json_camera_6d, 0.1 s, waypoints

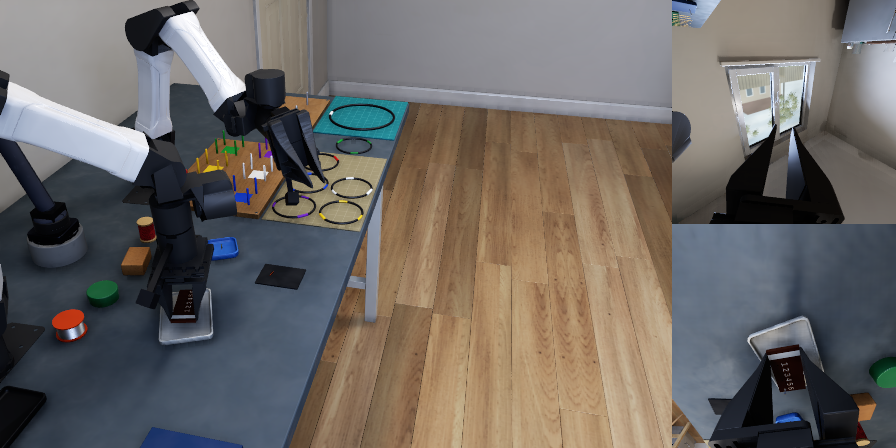R -243 142 999, 0 80 60, -100 2 -2, 39. L -34 -72 1034, 42 44 -79, 89 -39 26, 20. Camera 690, 0 -85 -53
{"right": {"position": [-0.243, 0.142, 0.999], "rotation": [0.031, 0.603, -0.797, -1.000, 0.020, -0.024], "gripper": 0.039}, "left": {"position": [-0.034, -0.072, 1.034], "rotation": [0.190, 0.809, 0.556, 0.885, -0.386, 0.259], "gripper": 0.020}}

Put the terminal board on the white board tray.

{"right": {"position": [-0.244, 0.146, 1.003], "rotation": [0.028, 0.605, -0.796, -1.000, 0.025, -0.015], "gripper": 0.029}, "left": {"position": [-0.035, -0.072, 1.034], "rotation": [0.189, 0.810, 0.554, 0.890, -0.381, 0.253], "gripper": 0.020}}
